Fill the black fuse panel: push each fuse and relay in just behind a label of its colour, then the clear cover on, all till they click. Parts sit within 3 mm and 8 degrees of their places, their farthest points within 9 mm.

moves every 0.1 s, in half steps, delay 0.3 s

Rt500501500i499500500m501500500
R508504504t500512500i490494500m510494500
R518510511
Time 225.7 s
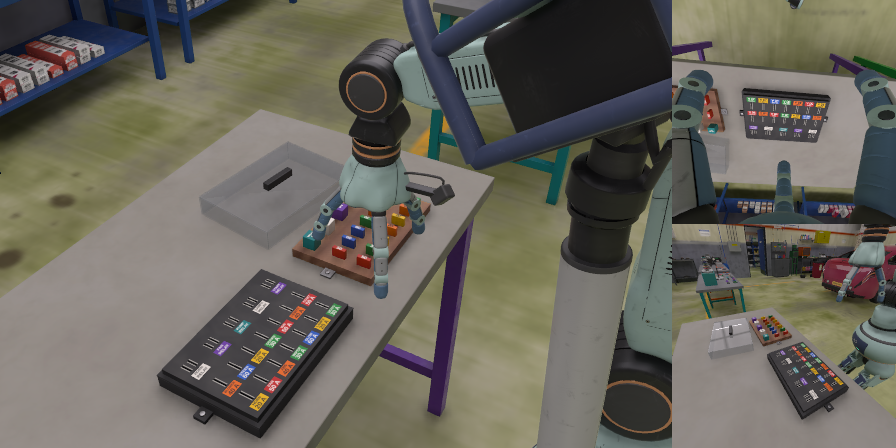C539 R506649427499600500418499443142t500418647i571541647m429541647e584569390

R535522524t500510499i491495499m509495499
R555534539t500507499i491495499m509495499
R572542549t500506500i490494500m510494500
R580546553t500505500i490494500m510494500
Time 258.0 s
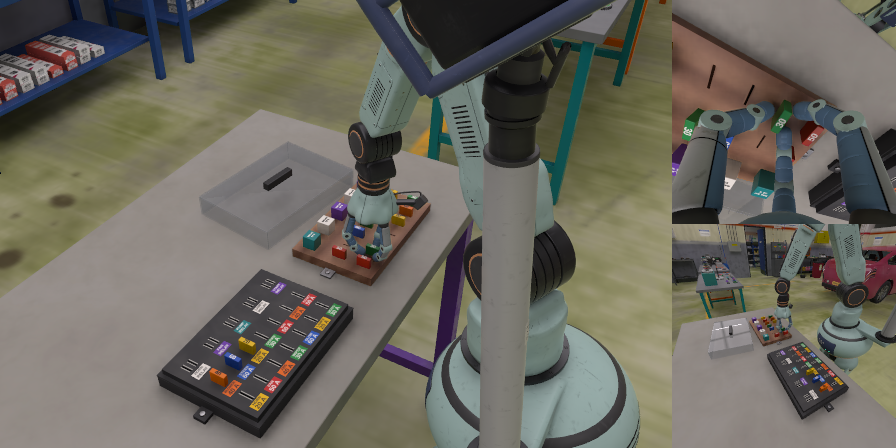C539 R511717506500600500449500414023t500480647i517510646m483510646e532579466

hold
Rt500505500i497498500m504498500
Rt500505500i496498500m504497500
Rt500501500m504497500
Rt500499500i501500500m502498500
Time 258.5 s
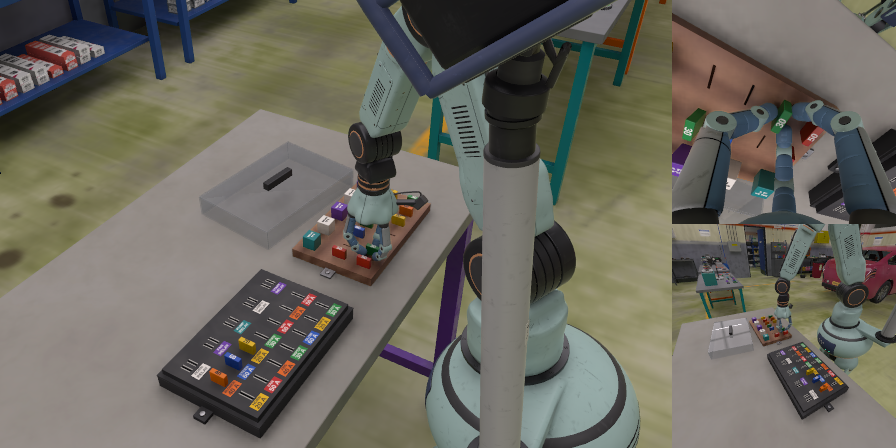C539 R511717506500600500449500414016t500484647i514508646m486508647e532579466

Rt500516491i483489488m518489487
Rt500531479i467480471m533480470
Rt500539468i461476457m538476455
Ri465477460m535477458
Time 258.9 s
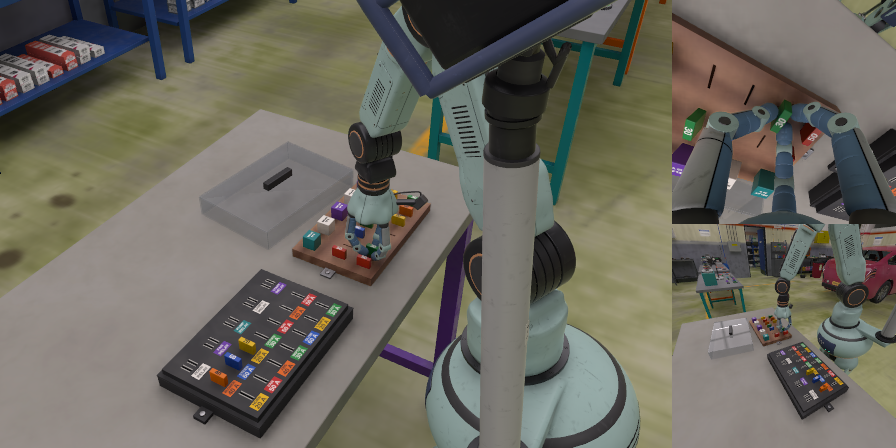C539 R511717506500600500449500414009t500486647i510507645m491506646e532579466

Rt500537471
hold
hold
R500486500
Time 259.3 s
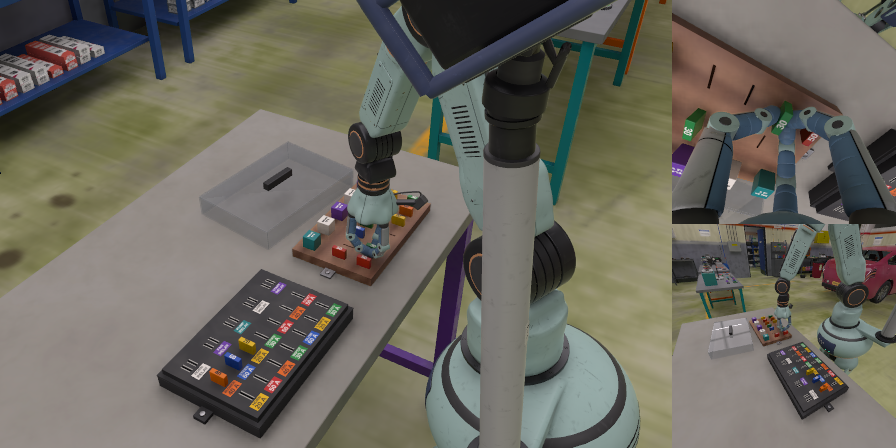C539 R511717506500600500449500414003t500488645i505507642m495507643e532579466

R499470498
R494446492
R483428480
R465436459
R445452438
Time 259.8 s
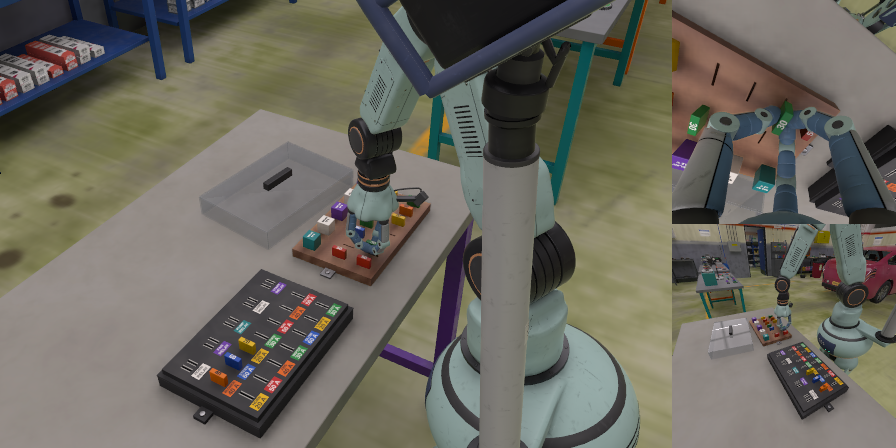C539 R511712505500600500449500414003t500488645i505507642m495507643e536576461

R436474425
R431490419
R431500419
R429500418
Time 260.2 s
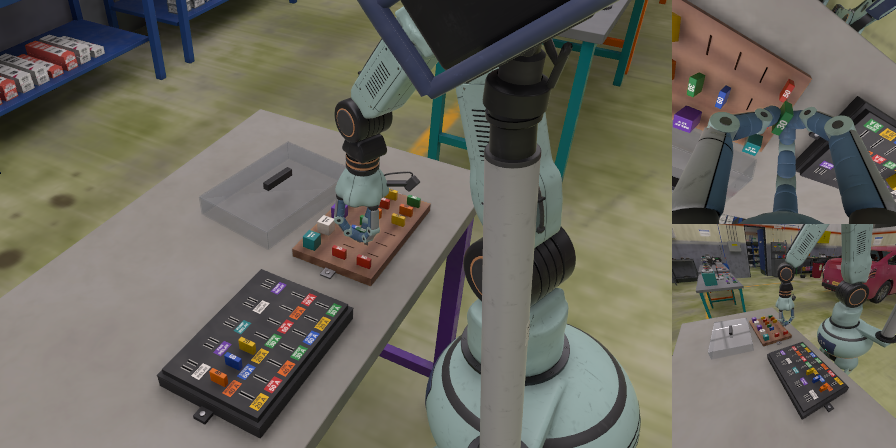C539 R502699495500600501449501414003t500488645i505507642m495507643e540572449

R430500420
R429502418
R427502417500500500500
R429504418
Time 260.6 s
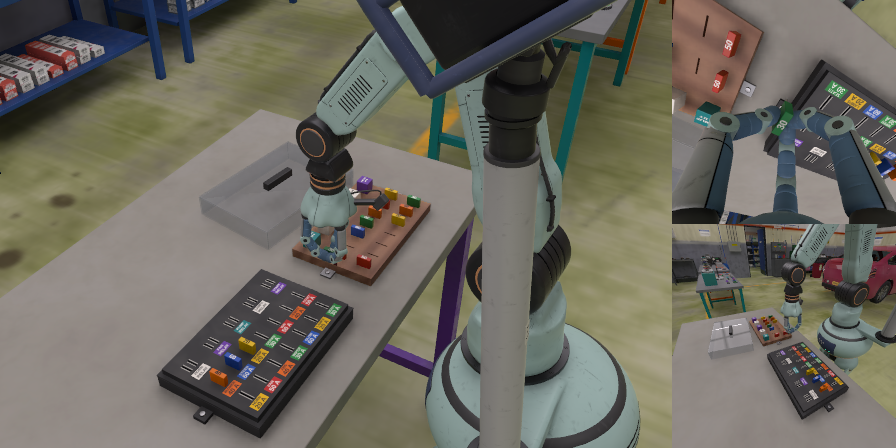C539 R487699477500600501449501414003t500488645i505507642m495507643e537572446

R430508420
R434514422
R444524437
R460532455
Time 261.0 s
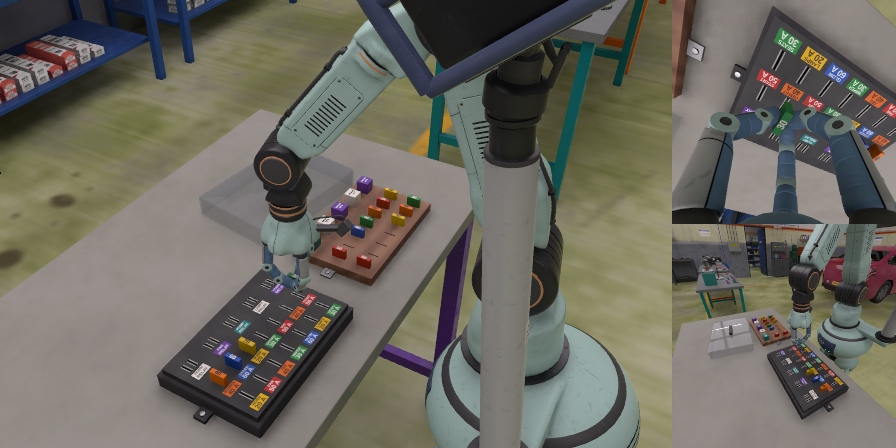C539 R472699459501600501449501414003t500488645i505507642m495507643e529574444

R480530475
R491524491
R499514498
hold
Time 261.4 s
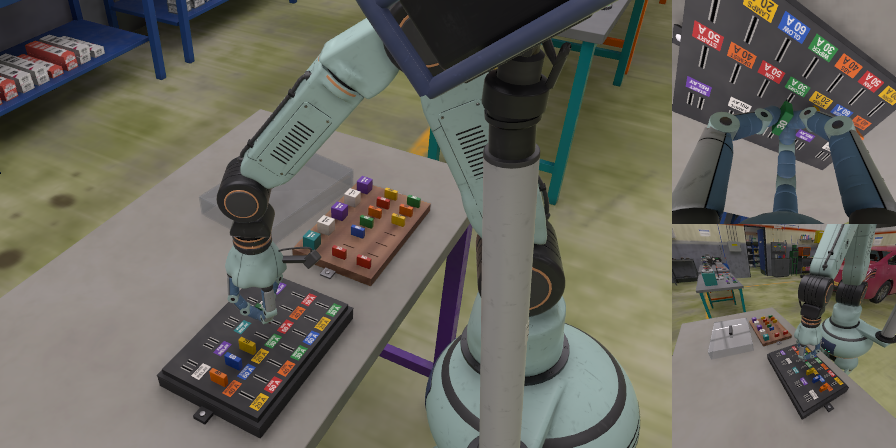C539 R461704447501600501449501414003t500488645i505507642m495507643e519578442

hold
hold
R500508503
R500514503
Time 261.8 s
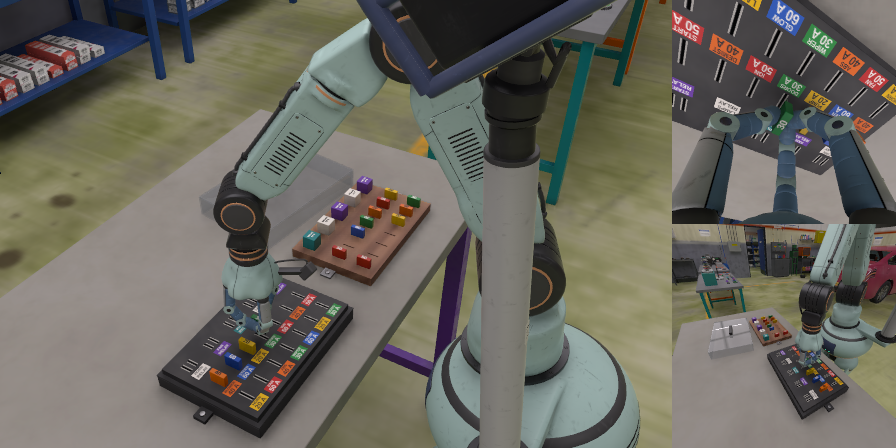C539 R461707446500600500449500414003t500488645i505507642m495507643e518579442

R500516503
R500516500
R500518500
R500520500
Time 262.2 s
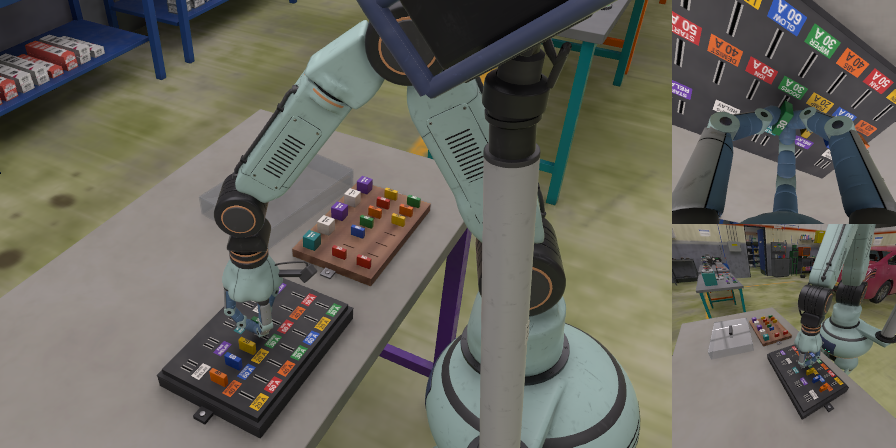C539 R461709447500600500449500414003t500488645i505507642m495507643e516580442

R500524500t500535472
R500524500
R500524500t500535472
R500516500
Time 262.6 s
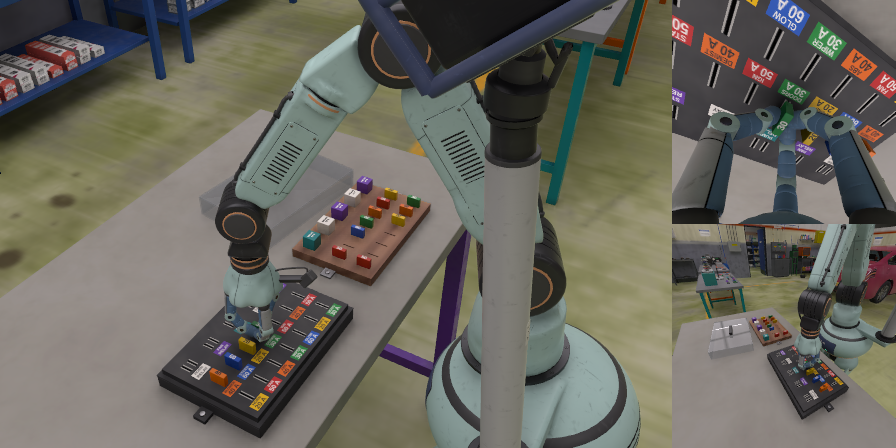C539 R460711447500600500449500414003t500489645i505507642m496507643e514581442

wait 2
R500508500t500520488i480486483m521485482
R500500500t500501500i499500500m501500500
R500500500t500498500i501501500m499501500
R500498500t500496500i503502500m497502500
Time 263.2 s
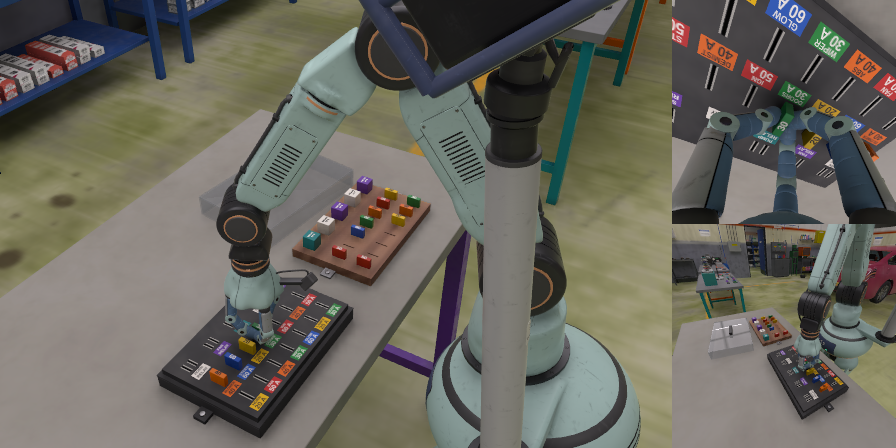C539 R461712447500600500449500414003t500489644i505507642m495507643e514581443

R500488500
R501474502
R507462510t500500499i501500500m498500500
R516454525t500501500
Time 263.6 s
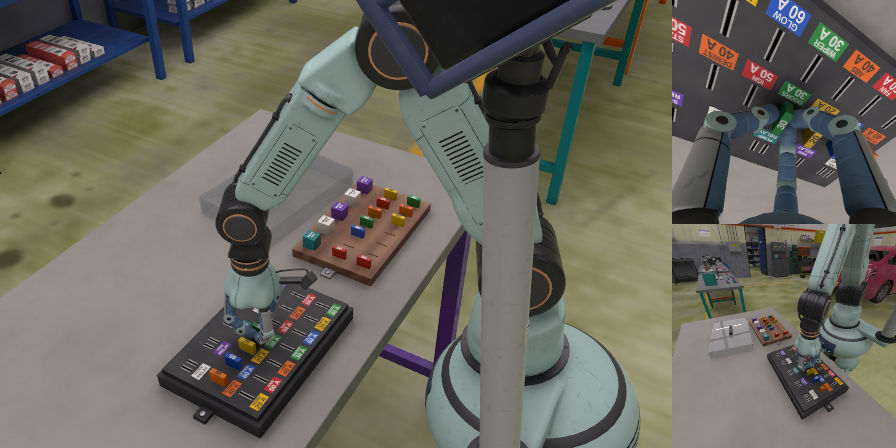C539 R461711447500600500449500414011t500485645i508510643m492510644e515581442

R530462552t500499500i502500501m497500501
R544478574t500497501i505500502m495500502
R551490587t500497501i506500503m494500502
R551496587500500500500t500497502i506500503m495500502
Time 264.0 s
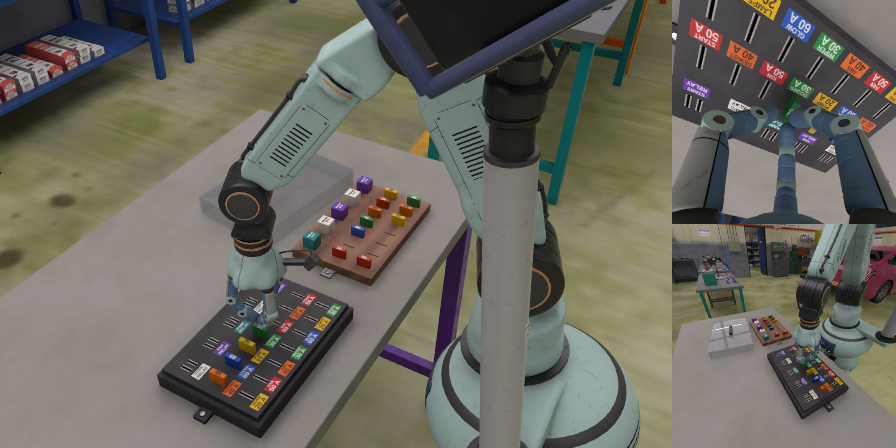C539 R464703453500600500449500414012t500485645i509510643m490510644e523577443

R552500588t500498501m496501501
R551500587i503501501
R552500588
R552502588
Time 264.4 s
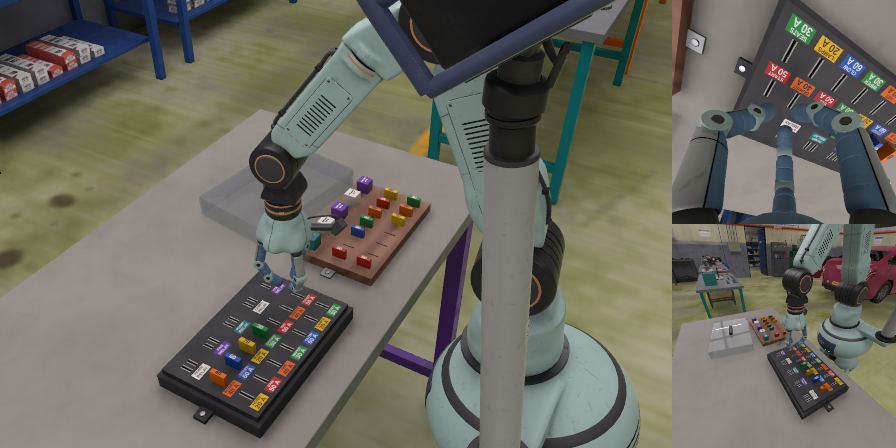C539 R475701472500600499449499414021t500481646i516509646m484510646e530575448

R552506588
R549512585
R541528574
R533544560
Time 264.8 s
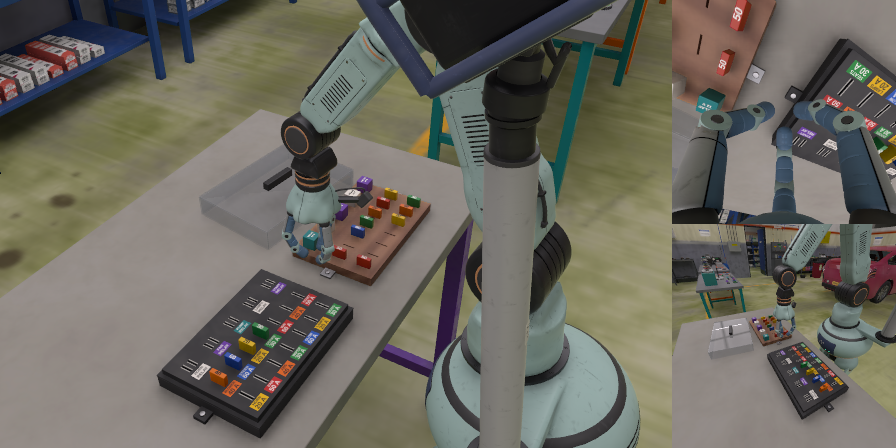C539 R487702491500600500449499414024t500480646i517510647m483510646e532575453

R520554535
R507556513500500500500
R500542500
R500526500
